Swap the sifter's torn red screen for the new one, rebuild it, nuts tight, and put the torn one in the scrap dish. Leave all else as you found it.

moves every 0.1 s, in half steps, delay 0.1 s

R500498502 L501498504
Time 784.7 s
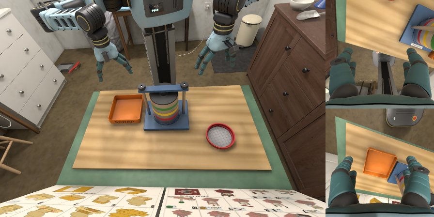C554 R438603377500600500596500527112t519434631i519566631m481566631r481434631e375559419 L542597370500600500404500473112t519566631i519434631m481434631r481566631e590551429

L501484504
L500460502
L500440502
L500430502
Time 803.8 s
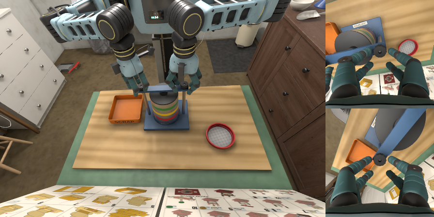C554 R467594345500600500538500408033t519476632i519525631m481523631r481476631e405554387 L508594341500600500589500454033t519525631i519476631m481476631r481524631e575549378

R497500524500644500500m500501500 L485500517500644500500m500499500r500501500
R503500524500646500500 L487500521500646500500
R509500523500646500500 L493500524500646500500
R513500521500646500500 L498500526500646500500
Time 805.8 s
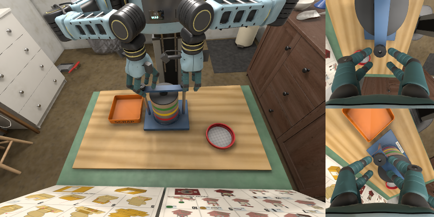C554 R474595343500600499580501560033t519476632i519525631m481524631r481476631e411552384 L515595344500600500522501598033t519525631i519476631m481475631r481524631e581553380

R482498495500624498500t500506500i500489500m500490500r500510500e490494505 L491500487500624498500t500489500i500505500m500511500r500490500
R488498499500584498500 L494500492500584498500
R492498500500544500500t500506500i500495500m500495500r500505500 L496500498498544500500t500495500i500505500m500505500r500495500
Rt500502500m500498500r500502500 Lt500501500i500505500m500504500r500496500
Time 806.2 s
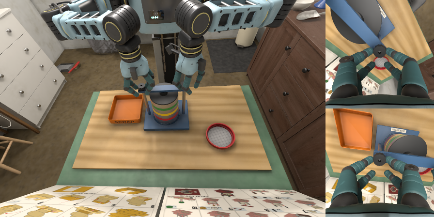C554 R472595342500600499600500506023t519480632i519519632m481517631r481484631e409551385 L513595342500600500573500569023t519518632i519479631m481484631r481517631e579553379

Rt500508497i500489496m500492497r500508497 Lt500495498i500506498m500505498r500495498
Rt500514494i500479491m500482492r500518492 Lt500488495i500515494m500515494r500485494
Rt500518492i500472487m500476488r500523488 Lt500481492i500523490m500522489r500478489
Rm500483491r500517491 Lt500481492i500524489m500521489r500480489
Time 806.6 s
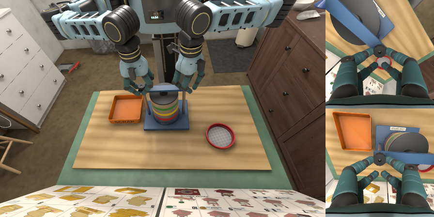C554 R471595342500600500600500504020t519482631i519518631m481507627r481493627e409551385 L513595342500600499574501567020t519518631i519482631m481492628r481508628e579553379

R506498504500472500500t500517493i500472487m500486493r500514493 L502498504500472500500m500514492r500486492
R512498505500426500500 L507498510500426500500i500524489
R519498509500384500500 L509498517500384500500
R519498513500362500500 L507498522500360500500t500482493e512494505
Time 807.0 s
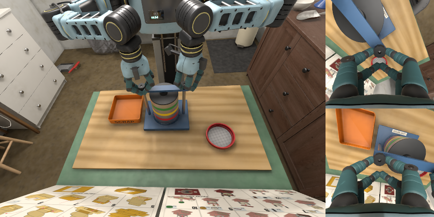C554 R473595342500600500592500539019t519482631i519517631m481505627r481495627e410551385 L514595343500600499546501589019t519517630i519482631m481495627r481506627e581554380

R517498517500356502500 L503498524500354502500e512494505
R513498521500354502500 L499498524500352502500e508496504
R509498523500354500500 L493498522500352502500e500496500
R504498526500354500500 L489498521500352500500
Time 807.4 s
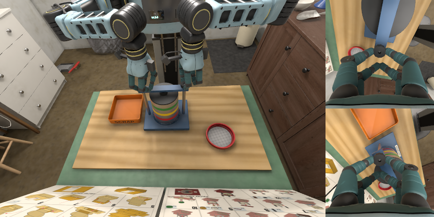C554 R476595345500600500528500596019t519482631i519517631m481505627r481495627e411552384 L514595347500600499461501592019t519517631i519482631m481495627r481506627e582553380

R500498526500354500500 L485496519500352500500
R493498524500354500500 L483498515500352500500
R489498521500354500500 L481498511500352502500
R485498519500354500500 L478498505500352502500
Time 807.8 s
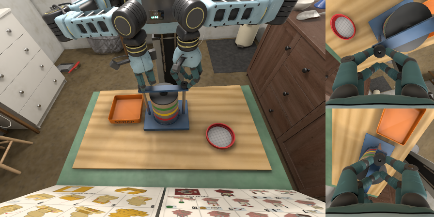C554 R475595349500600500443500582019t519482631i519517631m481505627r481495627e409553385 L511595350500600500404500527019t519517631i519482631m481495627r481506627e581552380

R481498515500354502500 L478498501500352502500
R479498511498354502500 L480498495500352500500
R478498505500354500500 L481498491500352500500
R478498501500354500500 L483498487500354500500
